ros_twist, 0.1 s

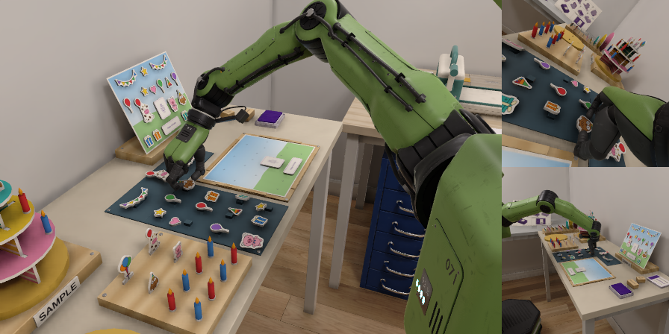R 487 -473 12, 9 -1 -100, 54 84 4, 16, tips 18 25 107, 17 67 109, 6 44 66, -10 41 58. Base. Camera 285 302 522, 6 -86 -51, -100 -7 -1

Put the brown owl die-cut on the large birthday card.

twist: {linear: {x: -0.021, y: -0.039, z: 0.056}, angular: {x: 0.14, y: 0.02, z: 0.04}}
gripper: {position: 0.001}
thumb: {thumb_x: 0.000, thumb_y: 0.000, thumb_z: 0.000}
index: {index_x: 0.000, index_y: 0.000, index_z: 0.000}
middle: {middle_x: 0.000, middle_y: 0.000, middle_z: 0.000}
ring: {ring_x: 0.000, ring_y: 0.000, ring_z: 0.000}
cmd_vel: {linear: {x: 0.000, y: 0.000}, angular: {z: 0.00}}
